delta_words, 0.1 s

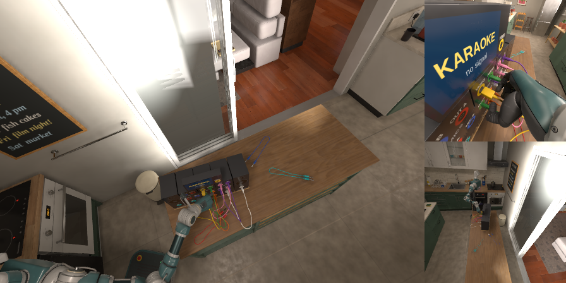R -211 1152 334, -17 85 50, 93 -4 37, 14, tips 18 26 107, 17 66 107, 7 44 73, -10 39 64, -22 39 57. Base. Camera 2213, -12 84 53, 99 14 0

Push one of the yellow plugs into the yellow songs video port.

R down 1 tipaway 0 close 2t500503499i500499501m500500500r500501502l501500502 B500500500
